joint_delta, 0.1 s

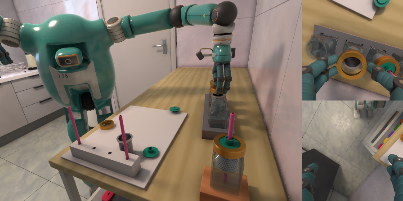R joints 133 75 -99 115 120 -84 -29, 395 -193 302, 0 0 -100, 0 100 0, 126, tips 0 -75 146, 12 74 147, -12 74 147. L joints 76 86 -68 70 -81 84 162, 493 543 141, 0 0 -100, -94 35 0, 48, tips 0 33 145, 12 -33 146, -12 -33 146. Torso joints 466. Base. Camera 981 178 337, -90 20 -38, 25 96 -8

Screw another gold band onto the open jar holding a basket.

L491497499500499489500485t500473491i500522494m500522494
